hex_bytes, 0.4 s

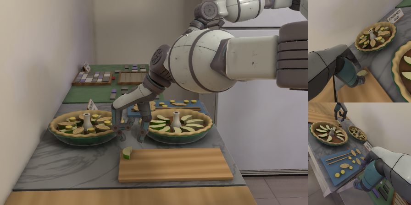R 130 369 1618, 0 100 0, -84 0 -54, 27, tips 21 25 153, 22 91 155, 9 55 93. L -67 447 1078, 1 100 0, 98 -1 -18, 17, tips 22 -32 153, 23 -84 155, 9 -54 92. Camera 513, 0 30 95, 100 0 0

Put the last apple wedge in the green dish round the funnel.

800800800800800800C608008008008008008008008008007A37CB83B8058177AEDA8800800800800800800800800800
